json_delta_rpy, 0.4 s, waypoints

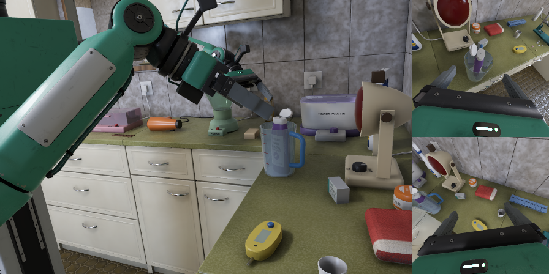R 681 -27 301, 65 45 -61, 58 -82 1, 110. L 560 438 222, 65 -43 -62, -55 -84 1, 110. Camera 823 -497 395, -42 86 -28, 91 41 -10

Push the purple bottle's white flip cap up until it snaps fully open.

{"done": true}
